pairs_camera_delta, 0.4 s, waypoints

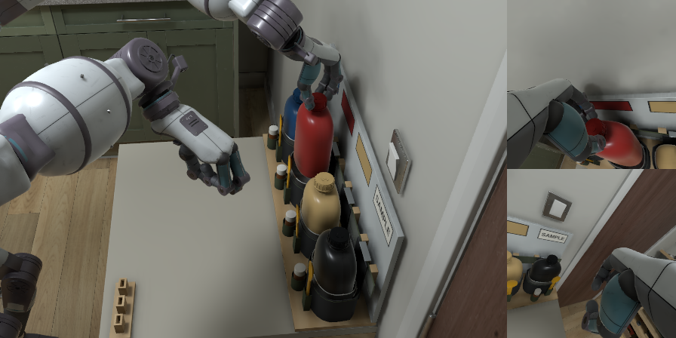R -65 34 1012, 10 77 63, 80 32 -51, 11, tips 24 36 133, 26 80 136, 9 54 93. L 140 -164 1271, 0 72 69, -74 46 -48, 33, tips 30 -32 153, 34 -87 154, 9 -83 154. Base. Camera 1102, 1 -71 -70

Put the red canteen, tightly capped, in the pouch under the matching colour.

R: position x=+0 y=+0 z=+0 grip=+1 thumb thumb_x=+0 thumb_y=+0 thumb_z=+0 index index_x=+0 index_y=+0 index_z=+0 middle middle_x=+0 middle_y=+0 middle_z=+0 | L: position x=-4 y=+12 z=+10 rotation rx=+0.7 ry=+3.8 rz=+3.8 grip=-15 thumb thumb_x=-1 thumb_y=-34 thumb_z=-12 index index_x=-2 index_y=+19 index_z=-5 middle middle_x=+0 middle_y=+16 middle_z=-6 | base forward=+0 left=+0 turn_left=+0.0
